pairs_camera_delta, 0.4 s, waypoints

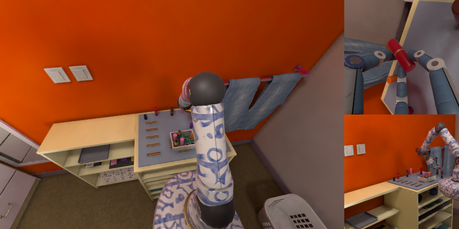R 245 63 767, 73 51 45, -67 45 58, 30, tips 0 -28 146, 17 10 151, -18 11 151. Base. Camera 1551, 0 -68 -73

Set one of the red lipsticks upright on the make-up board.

position x=+4 y=+3 z=-3 rotation rx=+0.8 ry=-10.0 rz=+9.4 grip=-15 thumb thumb_x=+0 thumb_y=+0 thumb_z=+1 index index_x=-4 index_y=-1 index_z=-1 middle middle_x=+4 middle_y=-1 middle_z=-2 | base forward=+0 left=+0 turn_left=+0.0
